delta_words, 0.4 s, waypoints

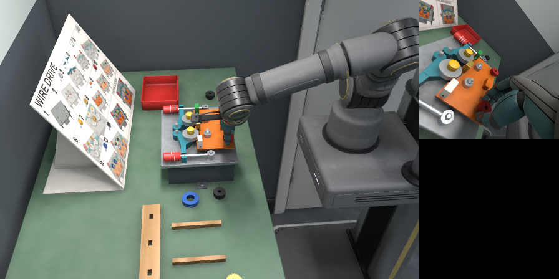R 45 656 766, 0 100 0, 10 0 100, 19, tips 13 23 104, 20 55 105, 5 56 105. Base. Camera 1583, 0 66 76, 100 0 0

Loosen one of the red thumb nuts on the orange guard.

R right 0 ccw 66 close 16t501521493i499491497m500492497 B500500500
